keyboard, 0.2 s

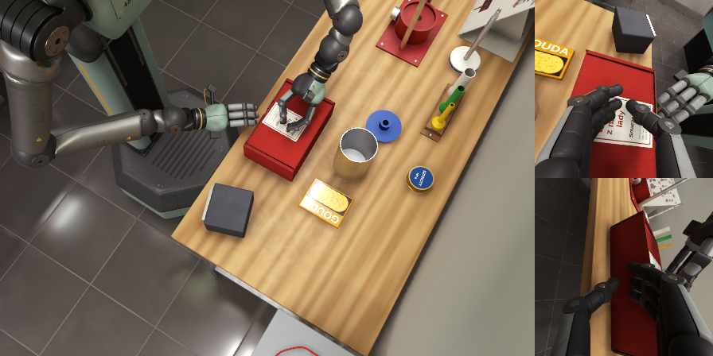R -34 1331 647, 91 35 21, 40 -89 -22, 14, tips 0 -17 145, 23 14 146, 0 15 147, -23 13 146. L 70 1261 600, -48 68 -56, -86 -24 45, 4, tips 0 12 145, 23 -11 146, 0 -10 147, -23 -19 148. Base. Camera 2142, 1 95 33, 100 -1 0

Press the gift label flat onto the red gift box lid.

L> a15 f1 w9 ring 0 4 0
